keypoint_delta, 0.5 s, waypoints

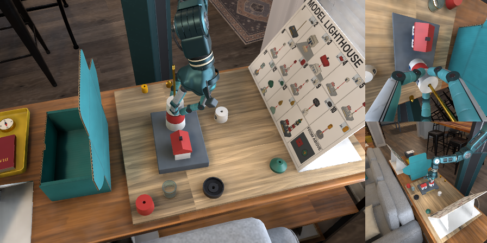R -12 658 537, -40 91 -12, -90 -36 24, 34, tips 0 -11 152, 11 6 153, -45 26 153. Base. Camera 792, 0 80 60, 100 1 0

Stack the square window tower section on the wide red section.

R501505500507503497492497502t500497500i503501500m494504500 B500500500
